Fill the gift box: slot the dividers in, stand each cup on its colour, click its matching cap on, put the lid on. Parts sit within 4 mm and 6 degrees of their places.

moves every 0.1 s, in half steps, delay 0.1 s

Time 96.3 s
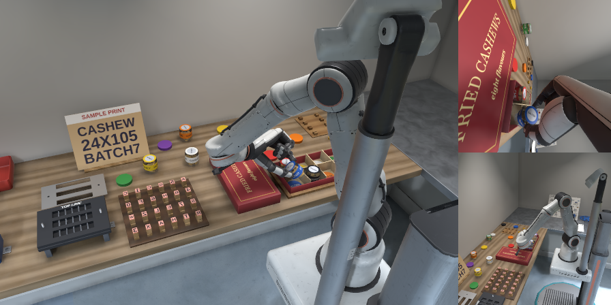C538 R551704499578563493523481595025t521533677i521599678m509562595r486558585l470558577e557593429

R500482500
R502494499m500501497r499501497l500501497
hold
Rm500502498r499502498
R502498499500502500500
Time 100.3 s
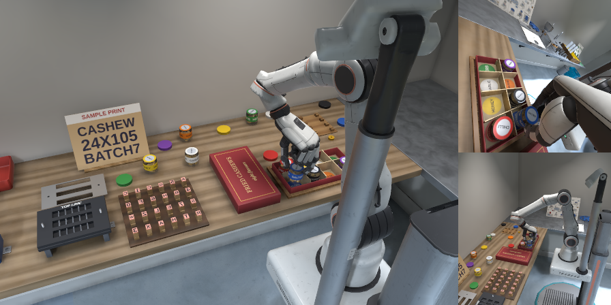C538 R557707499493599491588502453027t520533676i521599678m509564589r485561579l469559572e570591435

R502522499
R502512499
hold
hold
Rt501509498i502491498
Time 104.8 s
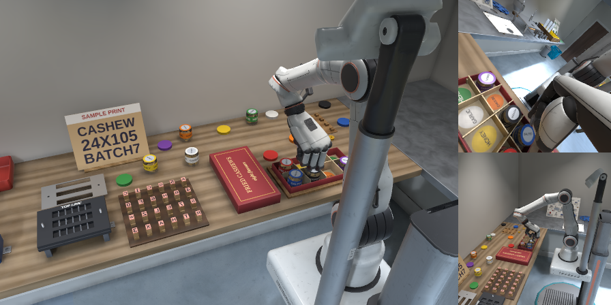C538 R567705497496600498562501422000t530562614i525566676m509562606r486557594l468555585e574591435

R521508493502528495500
R523508494501522497500
R516504496500512500500
hold
R501500497
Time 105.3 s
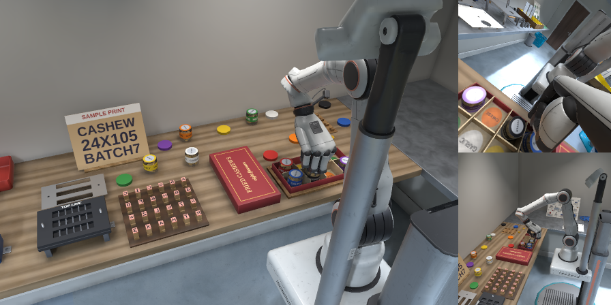C538 R572707496499600500542501409000t530562614i525566676m509562606r486557594l468555585e576591436

hold
hold
R502508499
R502516499
R501520497
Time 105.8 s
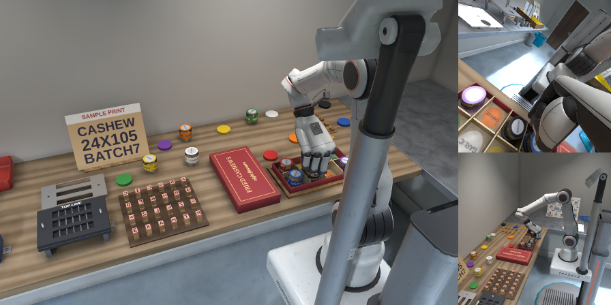C538 R572708495499600500542500409000t530562614i525566676m509562606r486557594l468555585e576591437

R501518497
R500518500
R500518500
R499516498
R494512496
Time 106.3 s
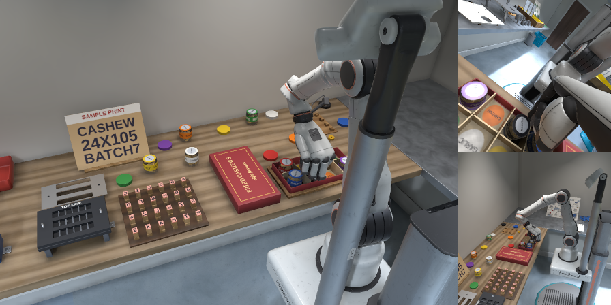C538 R572714495500600500542500409000t530562614i525566676m509562606r486557594l468555585e575592440

R489506493
R487500492
R492492496
R502488499
R504484501500500500500
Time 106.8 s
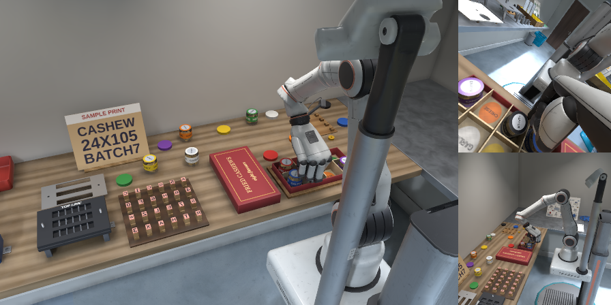C538 R570714494500600500542501409000t530562614i525566676m509562606r486557594l468555585e574592440

R502480499499500498500
R500478500
R502480499
R502480499
R500480500
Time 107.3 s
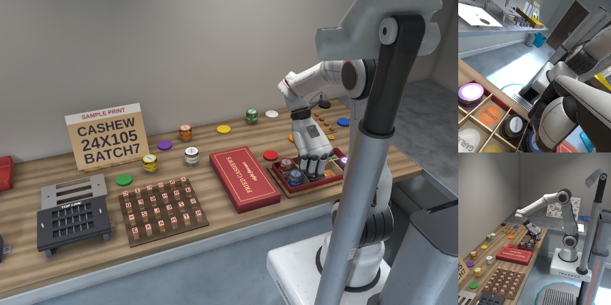C538 R570709494500600500543500410000t530562614i525566676m509562606r486557594l468555585e575591437

hold
hold
R501500497
hold
R500496500
R498478507
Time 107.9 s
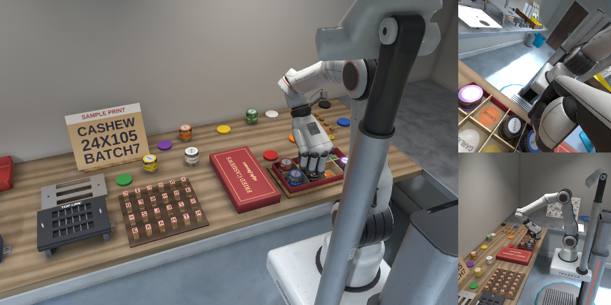C538 R570707494500600500543500409000t530562614i525566676m509562606r486557594l468555585e575591436

R496462512
R497470510
hold
hold
hold
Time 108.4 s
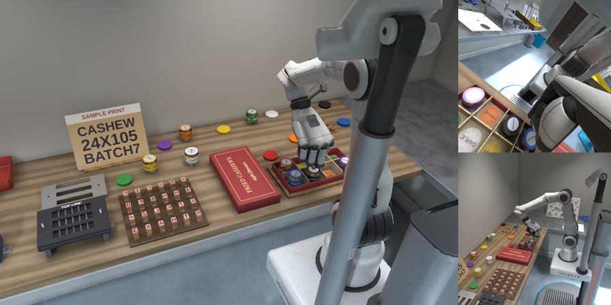C538 R569701496500600500543500410000t530562614i525566676m509562606r486557594l468555585e575591435

Ri499502501
Rt500501511i498514504
Rt497491539i496539507
Rt494458559i497556504l501500500
Rt492426546i499562496
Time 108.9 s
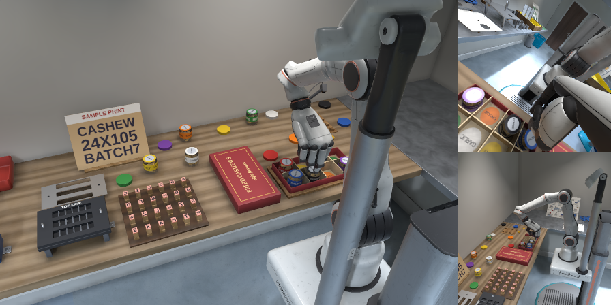C538 R569701496500600500543500409000t528559642i522593682m509562606r486557594l468555585e575591435

Rt495434521i501544494l501500500
Rt498465502i500526494
Rt500488498
Rt500497499
hold
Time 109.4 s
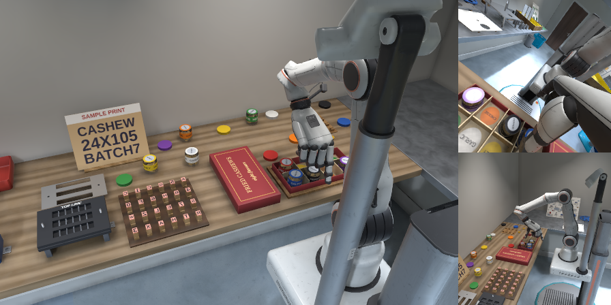C538 R569701496500600500543500409098t522486676i521648676m509562606r486557594l469555585e575591435

R496498499t499505501i500497501
R475500507500494500500t499511501i500492502
R449500518500486500500t500515501i500489502
R423500528500474500500t500512500i500489501
R405500532500466500500t500511500i500489500
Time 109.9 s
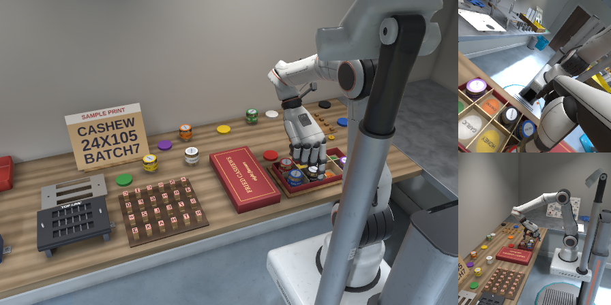C538 R561701499501600500549500413080t521499677i521638678m509562606r486557594l469555585e573592438

R401500533503460501500t500512500i500490500
R400500534503456501500t500513500i500490500
R400500534501452502500t500511500i500490500
R398500535501450502500t500510500i500490500
R398500535501450504500t500509500i500490500
